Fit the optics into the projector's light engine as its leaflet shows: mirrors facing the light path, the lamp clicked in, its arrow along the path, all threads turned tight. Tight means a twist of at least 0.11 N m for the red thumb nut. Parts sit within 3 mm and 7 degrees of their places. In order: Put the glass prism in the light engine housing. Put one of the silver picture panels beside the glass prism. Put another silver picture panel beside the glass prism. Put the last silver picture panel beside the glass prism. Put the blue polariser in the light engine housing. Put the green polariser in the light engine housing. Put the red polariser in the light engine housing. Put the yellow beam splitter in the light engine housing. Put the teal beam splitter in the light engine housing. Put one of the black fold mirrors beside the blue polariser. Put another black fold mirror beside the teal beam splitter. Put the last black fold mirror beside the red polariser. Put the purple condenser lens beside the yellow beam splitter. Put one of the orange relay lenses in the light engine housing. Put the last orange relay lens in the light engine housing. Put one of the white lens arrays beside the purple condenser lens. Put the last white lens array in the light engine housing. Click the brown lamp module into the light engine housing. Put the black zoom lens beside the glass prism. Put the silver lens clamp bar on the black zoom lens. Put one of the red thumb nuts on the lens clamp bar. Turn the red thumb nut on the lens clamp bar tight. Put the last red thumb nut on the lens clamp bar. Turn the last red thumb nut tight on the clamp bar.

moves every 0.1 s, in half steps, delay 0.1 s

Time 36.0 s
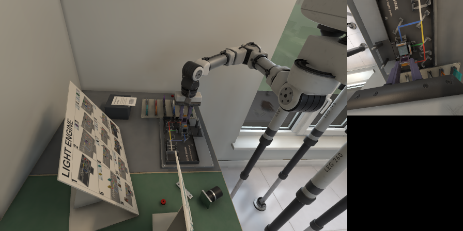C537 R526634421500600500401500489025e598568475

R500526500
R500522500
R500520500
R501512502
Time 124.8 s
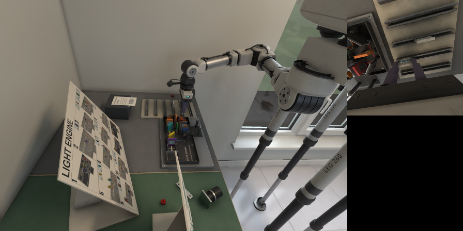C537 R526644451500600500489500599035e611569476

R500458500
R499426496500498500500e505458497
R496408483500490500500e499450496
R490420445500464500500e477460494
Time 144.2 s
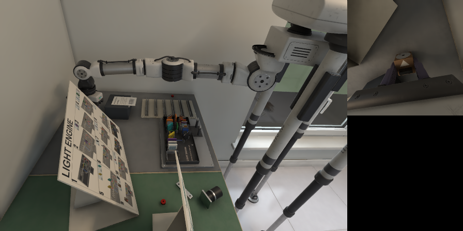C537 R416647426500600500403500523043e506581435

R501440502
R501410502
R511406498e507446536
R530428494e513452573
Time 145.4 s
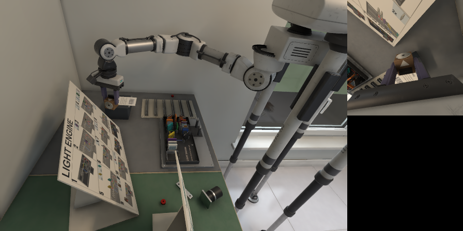C537 R444623423499600500403499523043e519564474

R531500496
hold
R503500498
hold
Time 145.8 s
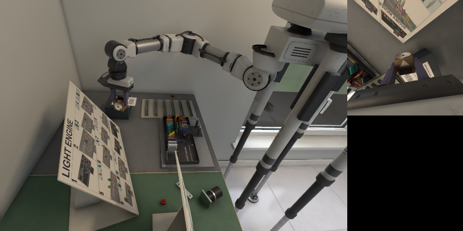C537 R452622422500600499403500523043e522564479

hold
R500500500
B499501500
B496505500
B491511500
B486519499
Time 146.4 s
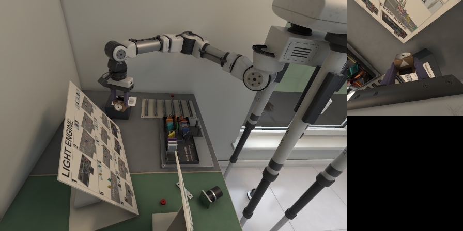C537 R452623422500600499403500523043e523564478

B480526499
B475532498
B472537499
B470540498
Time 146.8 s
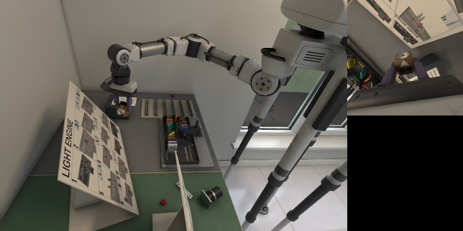C537 R458623411500600499403500524043e529564468

B469541498
B469541498
B470539499
B472536499
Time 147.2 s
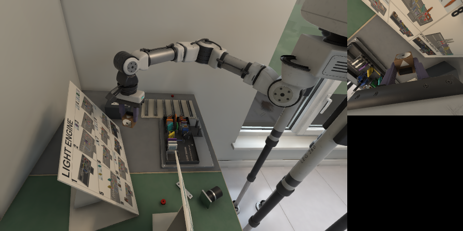C537 R468623394500600499403500524043e539564450

B476531499
B481526499
B486519499
B492511499
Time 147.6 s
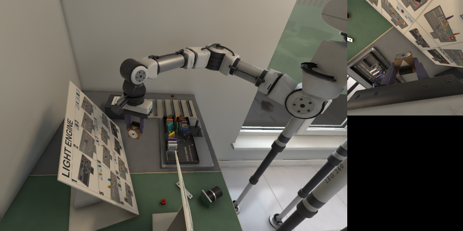C537 R476622379500600499403500524043e547564436

hold
hold
hold
hold
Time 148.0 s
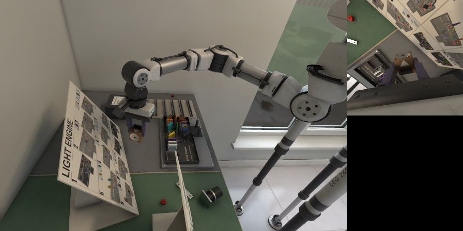C537 R478623377500600499403500525043e549564433

hold
R507500500500514500500
R513500498500532500500
R524500496500554500500
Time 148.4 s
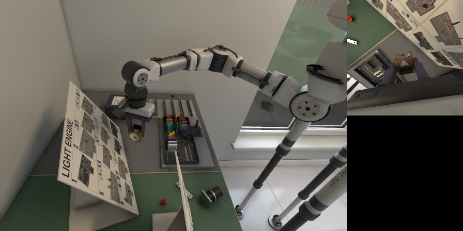C537 R478623377500600499404500528043e549564433

R531498496499570498500e517488518
R538500496499584498500e517484518
R541500497499590498500e517486518
R543500496500594500500e522484522
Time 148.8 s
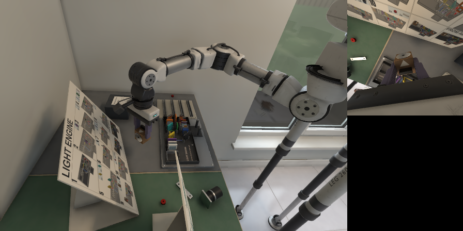C537 R484623376500600499427500568043e552562436

R543498496500596500500e519484518
R542498494499596498500e518484517
R542500494497594499500e517486515
R542500494499594498500e520480516
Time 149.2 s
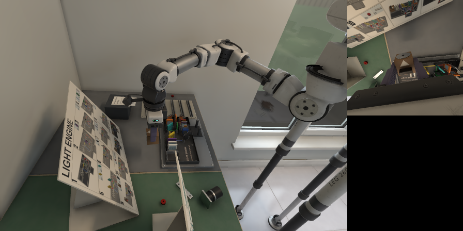C537 R493623375500600500485500599043e556559440

R543500496499596498500e519480514
R542498494499596498500e518480512
R543500496500596500500e521478513
R542500494500594500500e518476509
